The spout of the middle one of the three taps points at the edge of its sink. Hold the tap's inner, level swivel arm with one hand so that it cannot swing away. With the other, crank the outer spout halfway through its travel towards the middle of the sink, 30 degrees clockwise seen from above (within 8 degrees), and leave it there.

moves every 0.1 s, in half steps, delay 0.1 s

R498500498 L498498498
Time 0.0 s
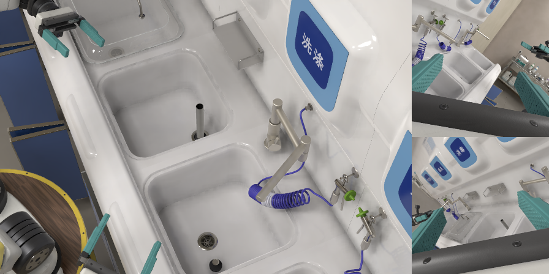C555 R462795398533507594586539467110e356787361 L419813542568507427434462435110e318778531

R502502502498500500500 L507502496498498502500
R510504508494502499500 L523506493495494505500
R522510516487502499500 L542512487490490508500
R531514522482504500500 L560518483484486512500
R539516528477504499500 L575522479481482516500
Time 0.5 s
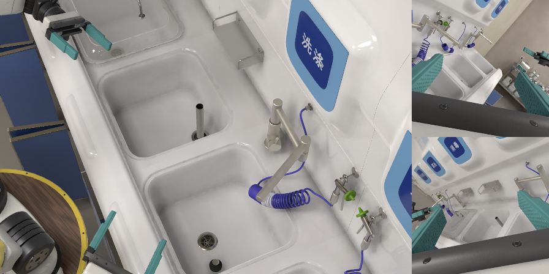C555 R465797401534513593586536463110e358785363 L426815541571506430439455434110e319778531

R546520531475504499500 L586526479480480519500
R550522534475506499500 L589528476480478519500
R551524536473506500500 L589528476480478519500
R551524536473506500500 L589528478478478519500
R556524539475506497500 L589528478478476519500
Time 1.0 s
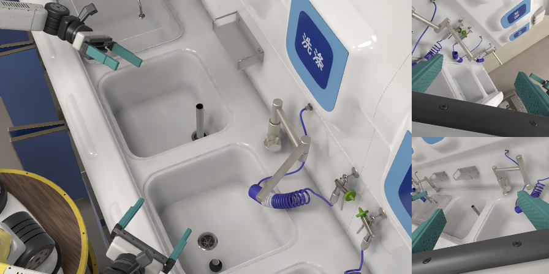C555 R479803411538535585584526452110e367777372 L451822535582507443461433436110e327778532

R558526540475504497500e543476536 L589528478480476519500
R558526539475504499500e545476537 L587530479480478519500
R556526539477506499500 L587530479478478519500
R556526541477506499500 L587530479478478519500
R556526539480504500500 L587530479480478519500e553522517
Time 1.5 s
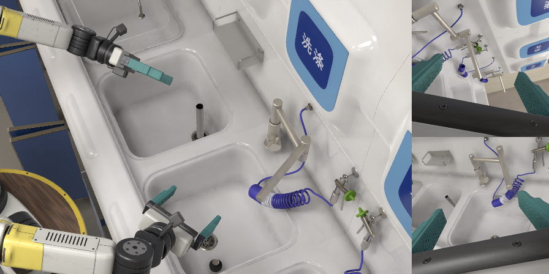C555 R496810422543553573582512444110e378769383 L476831529590512459487416447110e338781536

R556528539482504500500 L588530481480476519500e557524518
R554530541483504498500 L588530481478476519500
R552530542483504498460 L586532481478478519460
R552532540485504499460 L586534483480478519460
R552532540485502499460 L584534483480478519460
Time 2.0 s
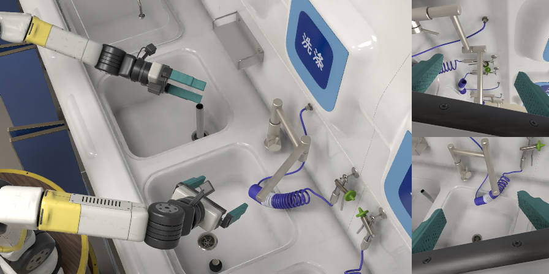C555 R512819434545565561580502440110e392765396 L501840524594522474512407466110e354788540

R552534540487502499500 L584532482478478519500
R550538540489502498460 L584532483480478519500
R547540539492502500473 L585536485480478519460
R545542537492502500500 L585536487478476519500
R543546536494502499500 L586538489478476519500
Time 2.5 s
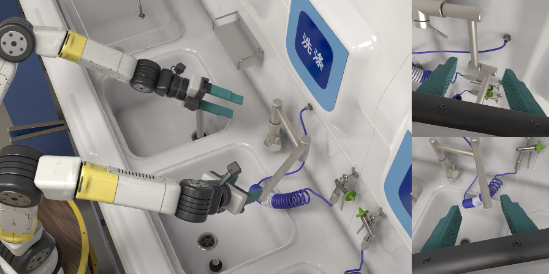C555 R526830445546571553579495438056e407765412 L525851520593535486534407490070e377793533

R541548536496502499500 L583538488479478517500
R534548535496502499500 L574538492481480516500
R527546529 L563532496485482514500
R519536520 L547524498488486511500
R511526514 L530514497491490506500
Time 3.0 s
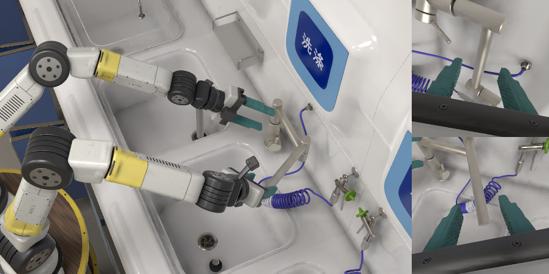C555 R537843454547573550578492438056e419768425 L545862517588548495548413514056e399805522

R504514507 L515506501495494503500
R498504502 L504500501
hold
R496498501
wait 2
R496496501
R494494501 L494496499
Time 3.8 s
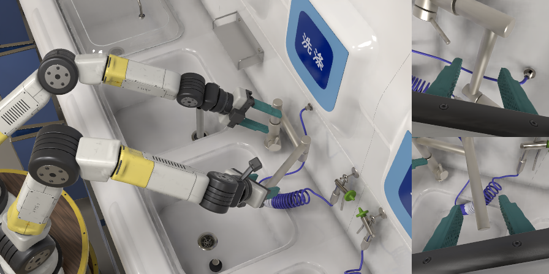C555 R538847455547573550578492438056e422769428 L549864517586550496550415519056e404810520

L492496500
R494496501
L496498501
hold
L498498500
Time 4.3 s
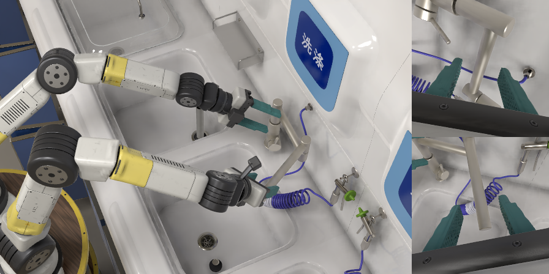C555 R538846456547573550578492438056e422769427 L549863517586550496550415519056e403809520

R501508504 L513504501
R508518510 L529512502
R514528517498500500500 L539520502
R515534521 L541522501
R514538519e531518530 L539520500
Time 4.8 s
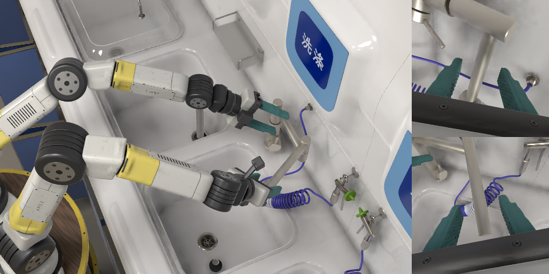C555 R541851459547574549578492438056e425771430 L556867518586550496550416519056e408817520

R514536517500500498500e531520530 L533518499
R512530516 L524514499502498500500
R509526512 L516508499502498500460
R506518509 L506502501500500498460
R502512508500498500460 L500500500500500498460
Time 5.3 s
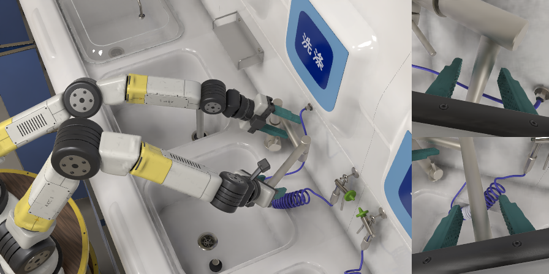C555 R545861463547573549578492438056e431775436 L564871518586551497550415518056e417831515

R501504504500498500460
R500502500500500500460
L496498499500500500460
R496498501500500498460 L496498499500500500475
hold
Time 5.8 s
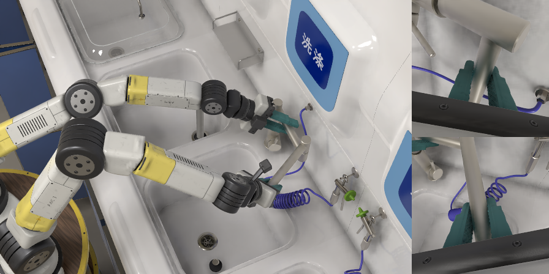C555 R546862464547573549578492438023e433776437 L564872518586550497550415518023e417832514

R496498501500500500500
hold
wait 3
R491498506500506500500
R484498510500512500500
R479498515500518500500
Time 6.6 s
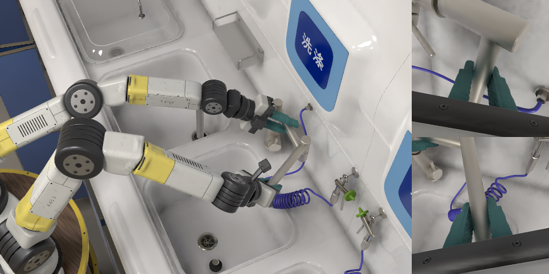C555 R545862464548573548577491437023e432775437 L564872518586550497550415518023e417832514

R476498520500522500500
R473498526500526500500
R473498528500526500500
R475498528500524500500
R479498527500522500500
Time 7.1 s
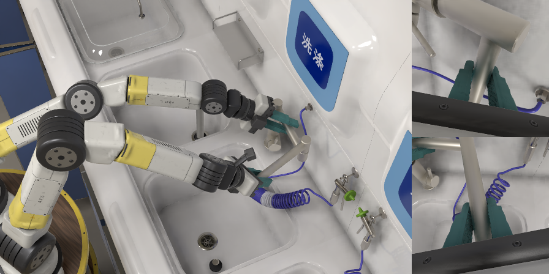C555 R539862470557573536561491421023e422771439 L564872518586551497550415518023e417832514

R481498525500522500500
R483498524502520500500
R486498521502518500500
R488498521500516500500
R491498516500512500500
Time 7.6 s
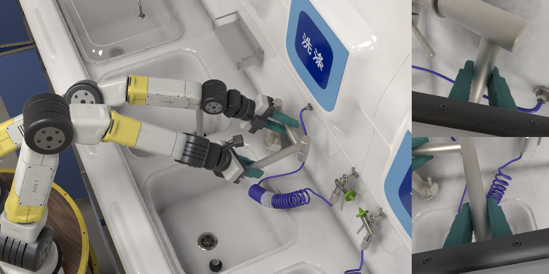C555 R535862477564573524543491410023e414771450 L564872518586551497550416518023e417832514

R492498512500508500500
hold
hold
hold
R498498500500500500535 L496498499500500498535
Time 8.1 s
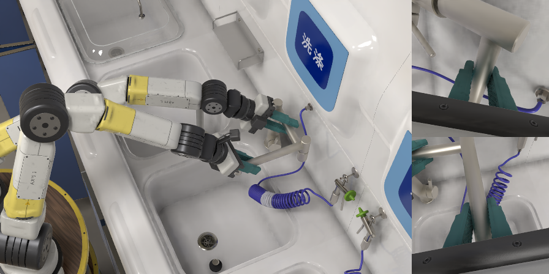C555 R534862479565573519537491407023e410772458 L564872518586550497550415518023e417832514

hold
hold
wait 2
R496498501 L496496501
hold
hold
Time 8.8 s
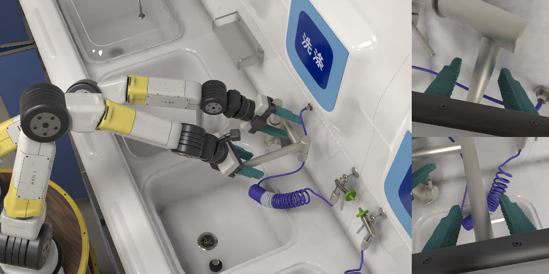C555 R534862479565574519537491407058e410772458 L564872518586550497550415518058e417832514

R494492499 L492494500
R489482498 L485490499
R485468495 L475484499
R480454492 L466480501
R477444491 L453474502
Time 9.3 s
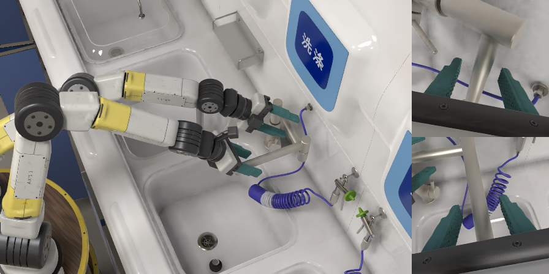C555 R532858478565574519537491408058e408771458 L561870518587550497550415518058e415828516

R475436487 L443468502
R476434483 L439464501
R477438478 L439466501
R483452477 L449472501
R489466480 L461478500
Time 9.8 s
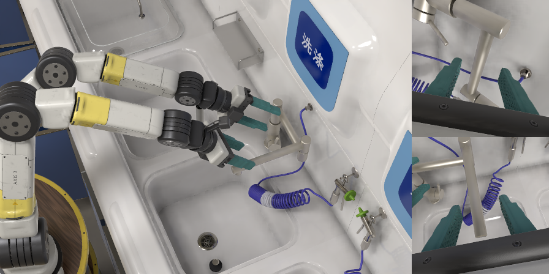C555 R526841474565573519537491407058e397768456 L547861518587550497549415518058e403809520

R495480487 L475486499
R495492495 L487492499
hold
hold
hold
hold
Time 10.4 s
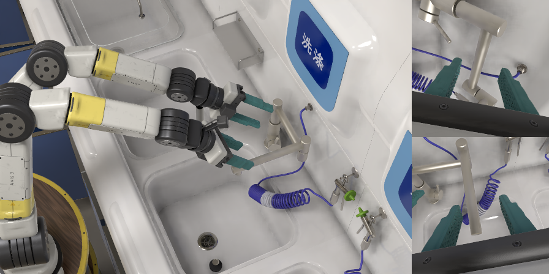C555 R525838472565574519537491407058e395768454 L543859519587550497550415518058e398803521

hold
L498498498
R498498498
hold
L498498498
R496496499
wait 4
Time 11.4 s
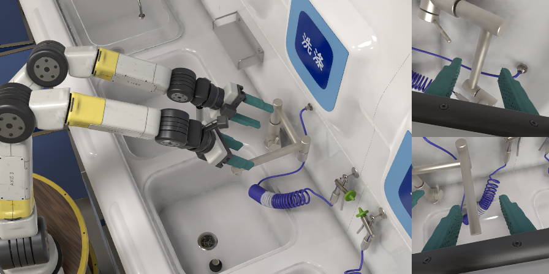C555 R526838471565574519537491407058e395768454 L543859518587550497550415518058e398803521

hold
hold
hold
hold
hold
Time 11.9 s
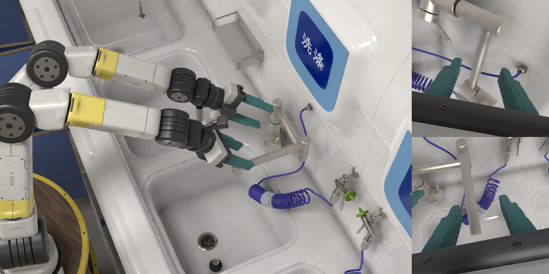C555 R526838471565574519537491407058e395768454 L543859518587550497550415518058e398803521

done
